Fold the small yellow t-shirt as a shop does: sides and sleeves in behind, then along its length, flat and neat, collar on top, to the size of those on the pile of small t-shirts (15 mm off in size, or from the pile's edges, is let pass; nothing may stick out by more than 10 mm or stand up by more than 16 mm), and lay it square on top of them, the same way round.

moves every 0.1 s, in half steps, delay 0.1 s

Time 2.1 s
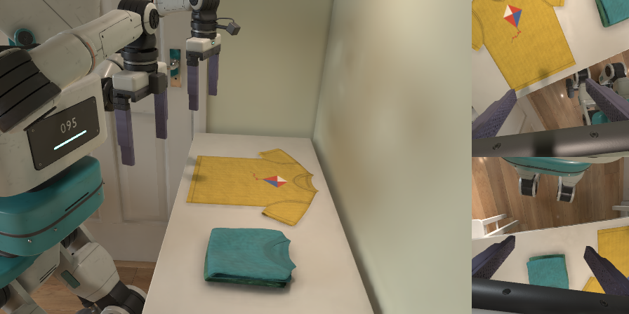C527 R458590439500600500530500595128e436536369 L483586510500600500470500405128e432534563

hold
R500500494500502500500
R502502484500506500500
R507504466500510500500
R513506449500516500500
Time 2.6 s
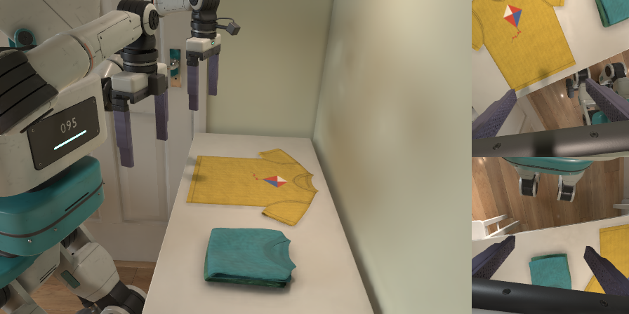C527 R459590437500600500533500594128e436536367 L483586510500600500470500405128e432534563

R515508433500522500500
R518508421500526500500
R519508413500528500500
R520510409500530500500e467512439
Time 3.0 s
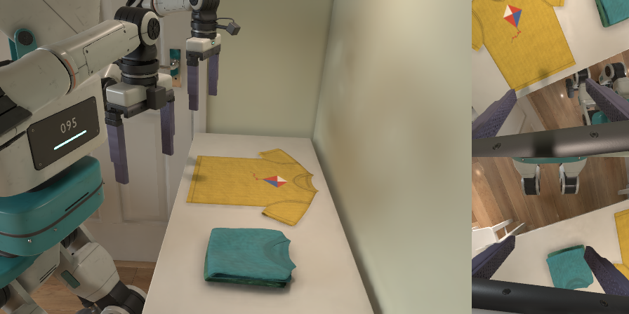C527 R462592421500600500549500587128e432539356 L483586510500600500470500405128e432534563

R520510409499530502500e465510444
R520510411497530501500
R520510411498530499500
R518510410498530499500
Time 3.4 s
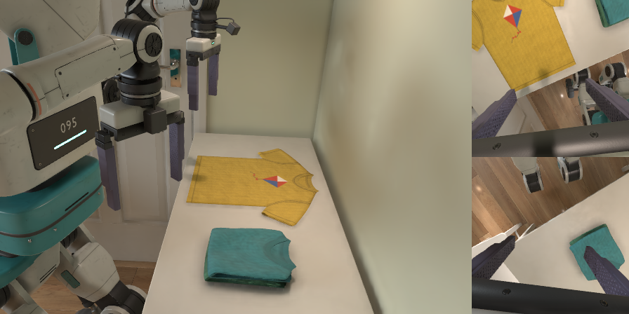C527 R467594401500600500567500574128e425542343 L483586510500600500470500405128e432534563

R519510408500530500500
R520510411500530500500
R520510409498530499500
R520508411498528499500e471510475
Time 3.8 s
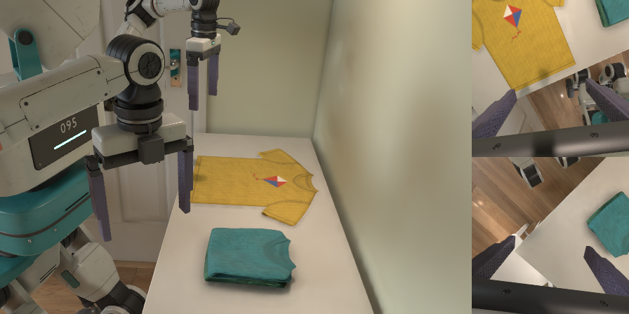C527 R471596381500600501583500556128e418547333 L483586510500600500470500405128e432534563

R520510411498528499500
R522508411498530499500
R520510411500530500500
R520510411500528500500
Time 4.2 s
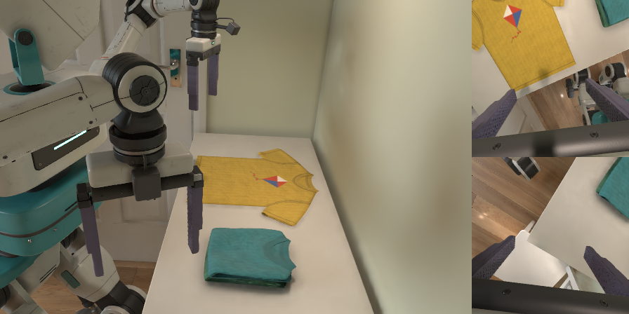C527 R475598362500600500593500537128e412550328 L483586510500600500470500405128e432534563

R518508419498526499500
R516508431498524499500
R511506446498518499500
R506504464498512499500
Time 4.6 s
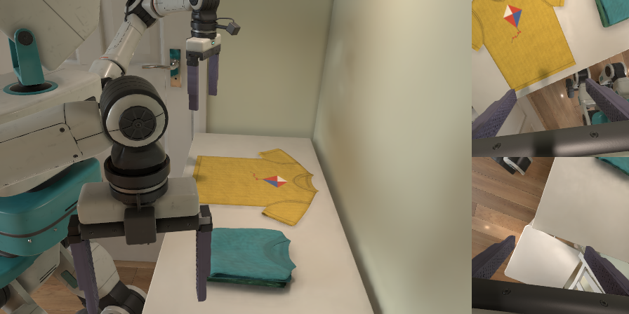C527 R478600345500600501598500518128e409554325 L483586510500600500470500405128e432534563

R504502480
R503500493500502500500
hold
hold
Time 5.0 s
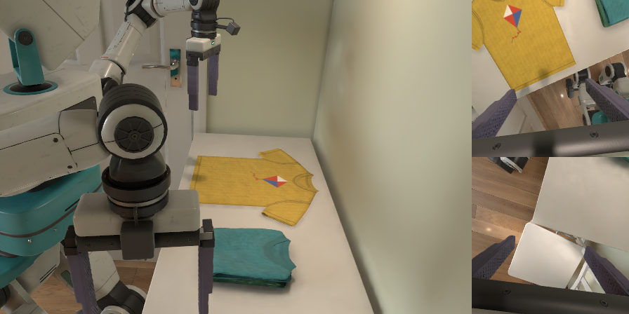C527 R479600341500600500599500514128e409554324 L483586510500600500470500405128e432534563

R499500502
hold
hold
hold
L500500504498500499500
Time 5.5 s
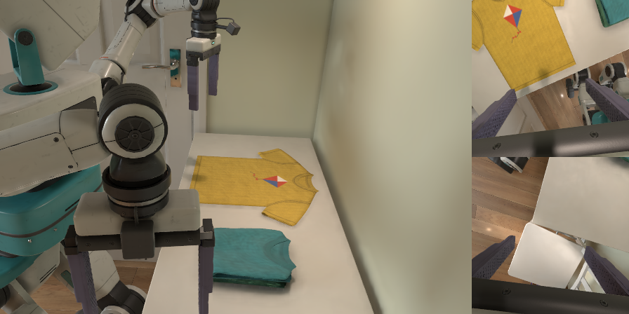C527 R479600341500600500599500514128e409554324 L483586510500600500470500405128e432534563

L499500508496498500500
L498500510496498500500e489510511
Re499492502 L499500513494498500500e486512512
L498500514492498499500e486518518
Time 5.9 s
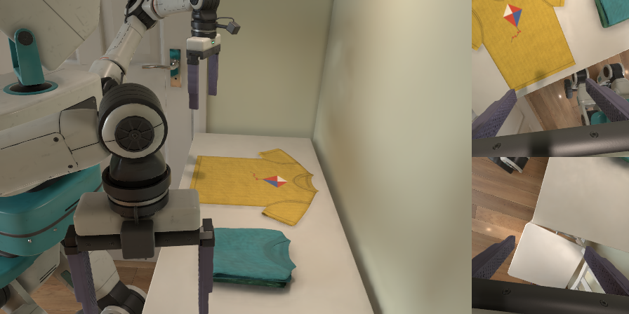C527 R479600341500600500599500514128e409554324 L483586512500600497470498405128e431536565

L498502516489498500500e485524522
L496504516487498499500e485530522
L496506516487500499500e484534524
L496508516485500500500e487540525
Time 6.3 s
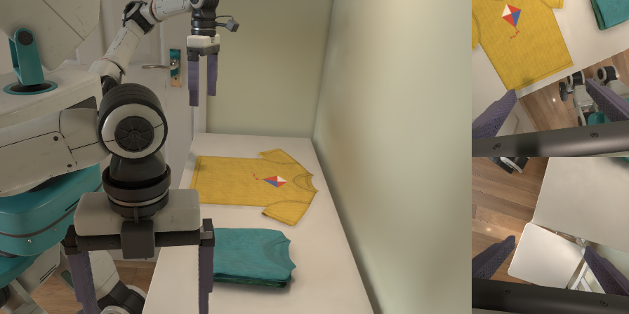C527 R479600341500600500599500514128e409553325 L483586515501599489472490405128e428541569

L496510514482502501500e490542524
L498512510482504501500e493546523
L498514504483506499500e495550522
L499516497481508499500e501554520
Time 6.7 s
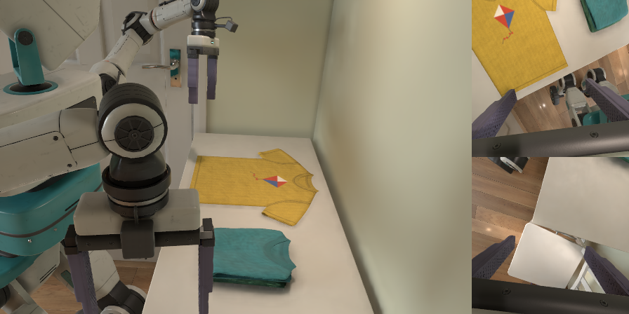C527 R479600341500600500599500514128e409553325 L482588518500597476470477407128e426551575

L499516493480510501500e508558518
L499516487480514501500e514558514
L500516478481516499500e520554508
L501514472481520499500e531556504
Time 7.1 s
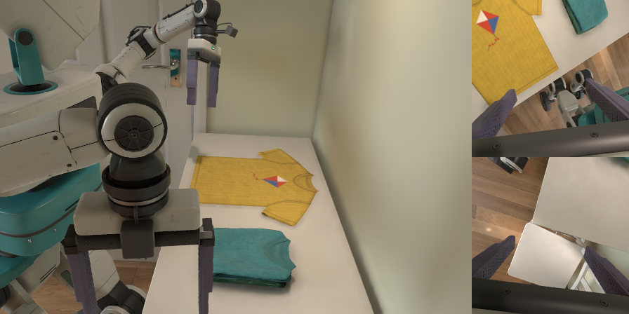C527 R479600341500600500599500514128e409553325 L482592516498592462463464414128e427564579

L501512466483524499500e539550499
L503510460486524498500e543544496
L503508456488526497500e550540490
L503506451489528495500e554532484
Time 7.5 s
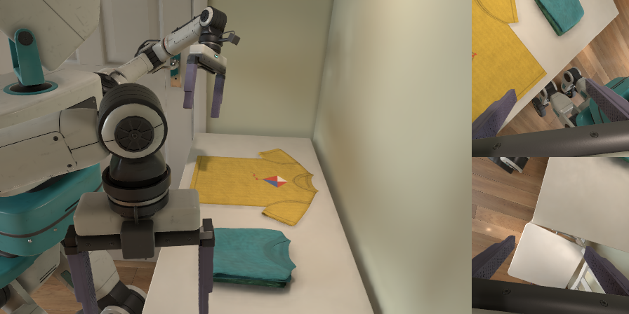C527 R479600341500600500599500514128e409553325 L482595509491587451450454427128e435575579

Re500502500 L504506448493526497500e556524480
L506504444497524497500e559514472
Re498498499 L508502443499522497500e562500471
Re499498502 L508506443503518499500e556490469
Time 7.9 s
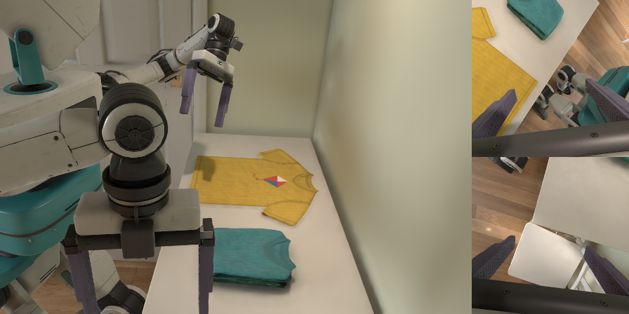C527 R479600341500600500599500514128e409553325 L483596498484584448435451441128e447580574

L511508448507514499500e553482466
L512508451512512498500e549472464
L513508453514508497500e546464463
L512508460518506494500e539460464
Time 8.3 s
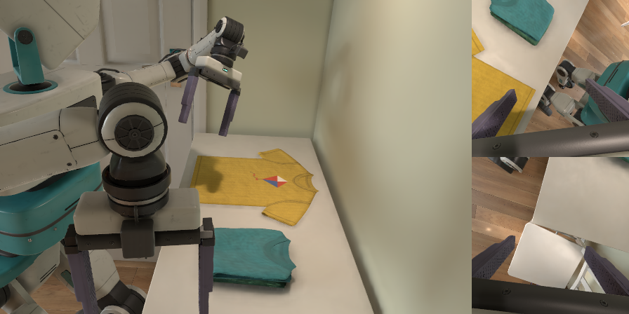C527 R479600341500600500599500514128e409553325 L485597486478587455428455448128e459576567

L511508468518504492500e532456465
L513506475518502492500e525452467
L517506481519500491500e517450468
L516504487521500491500e512448470
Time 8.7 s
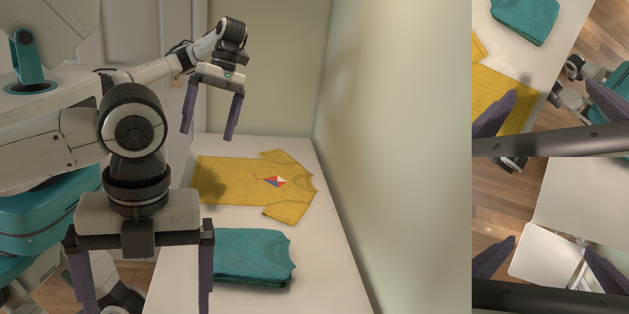C527 R479600341500600500599500514128e409553325 L488599479481593469424466444128e467567559

L516502494519498491500e507450473
L518500499520496489500e502450475
L518498503518496488500e498454478
L517496505515496489500e495458481
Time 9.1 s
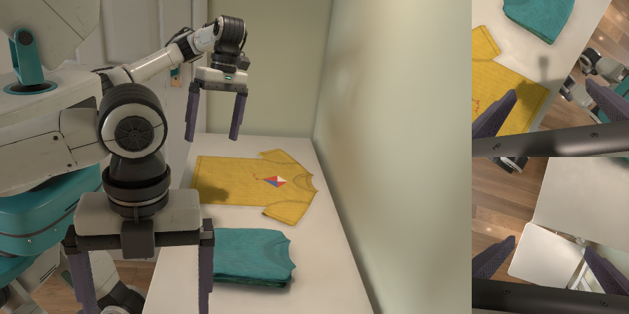C527 R479600341500600500599500514128e409553325 L492599477488598484423481439128e469556553

L517496507515494491500e494464482
L516496509512494492500e494468484
L514496508512496492500e492472488
L511496509509496493500e493478491
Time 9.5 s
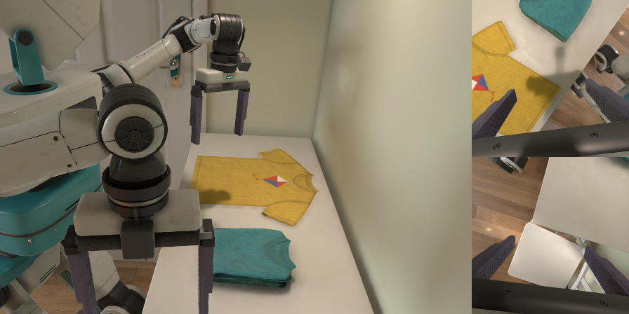C527 R479600341500600500599500514128e409553325 L495599478496600494425493435128e467547549

L508496508506496496500e494484493
L505496504503498497500e495488496
hold
L502500501
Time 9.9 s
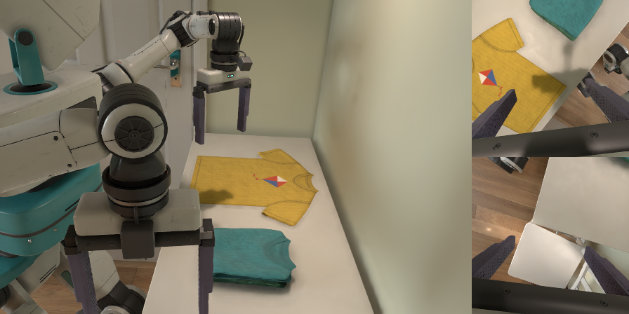C527 R479600341500600500599500514128e409553325 L497598480499600500426499433128e466543547

hold
hold
hold
B500500501
B501500505
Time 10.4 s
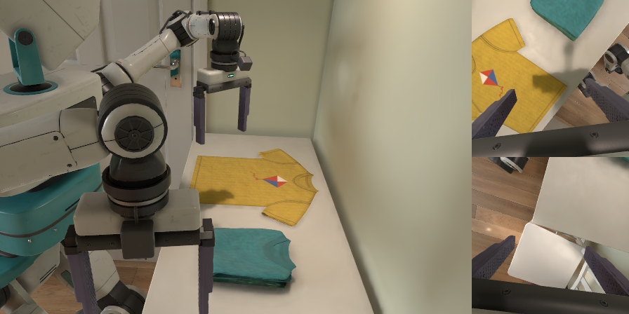C527 R479600341500600500599500514128e409553325 L497598480500600500426500433128e466543547

B502500512
L500500500 B502500520
B503500528
R501500503 L499500502 B504500535
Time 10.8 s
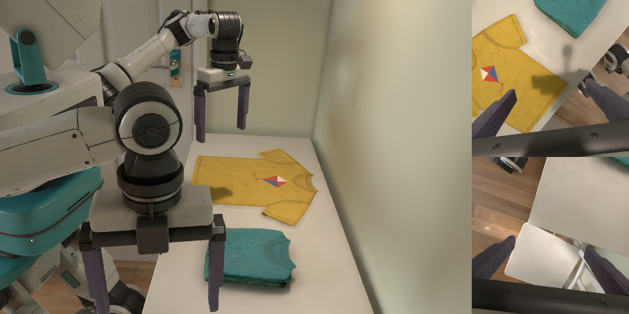C527 R484600344500600500598500518128e414553325 L497598484500600500428500430128e463543550

B505500541
B506500548
B507501554
L499500502 B507501559
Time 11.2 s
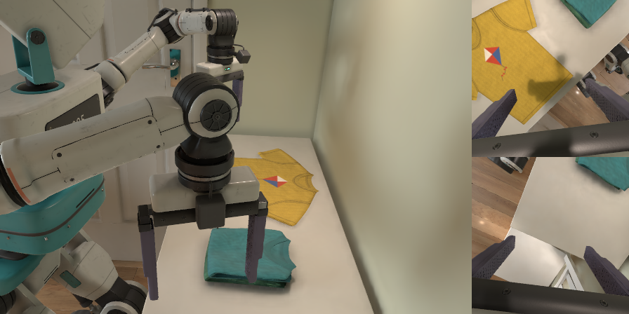C527 R498600357500600500595500530128e431553330 L494598497500600500437500422128e452543558

B508500564
B508500569
R502500501 B509501573
B509501576
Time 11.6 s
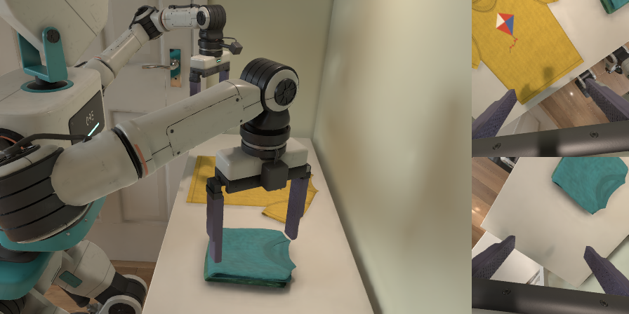C527 R517600380500600500588500548128e457553341 L486598517500600500454500411128e433544569

B509501578
B510501580
B510500582
B510500583
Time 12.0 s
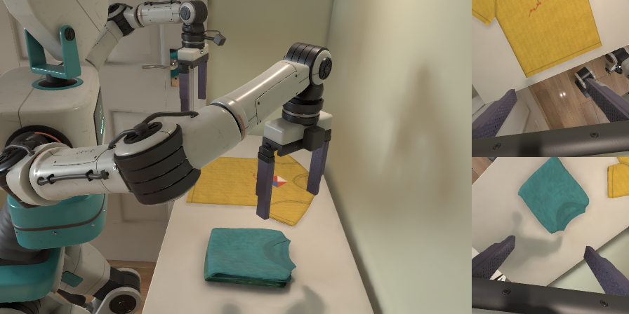C527 R534600414500600500574500567128e485553361 L472598539500600499476500403128e408544577

B510501583
B510501582
B510501581
B510501579
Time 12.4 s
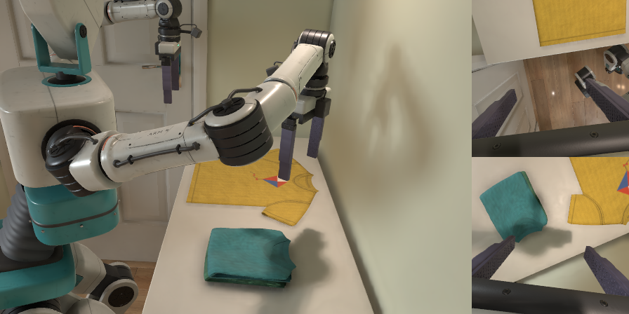C527 R543600452500600500555500584128e509553388 L451598557500600499501499400128e380544578

B509501577
B508500574
B508500569
B508500564
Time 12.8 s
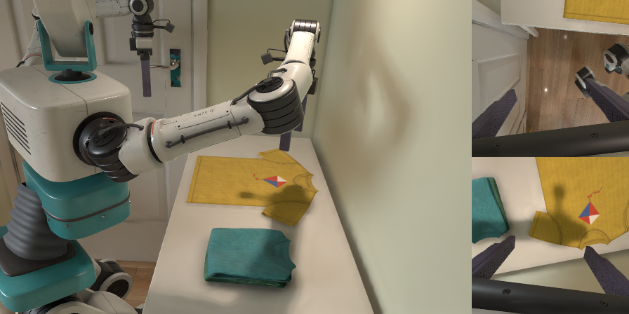C527 R542600489500600500534500594128e524553419 L428598570500600499525499403128e354544573

B508501560
B507501555
B506500549
R501500498 B505500542
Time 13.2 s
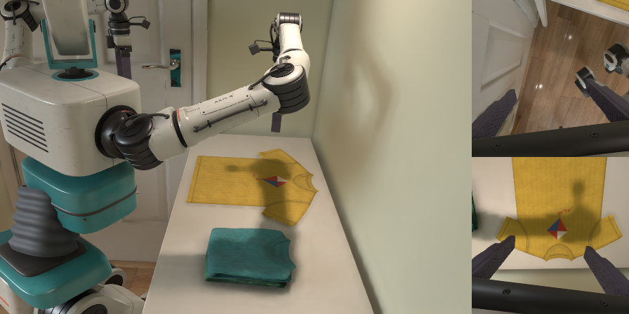C527 R536600517500600500516500599128e530553445 L409598575501600500542499409128e335544565

B504500535
R501500498 B503500529
L503500499 B503500522
B502500514
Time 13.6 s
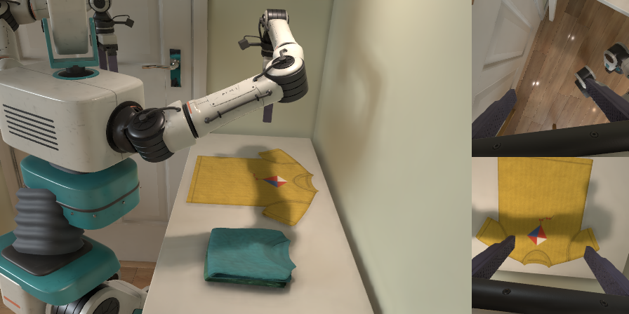C527 R529600533500600500505500600128e532553461 L396598577501600500552499415128e324544559

R503500499 B501500506
hold
hold
hold
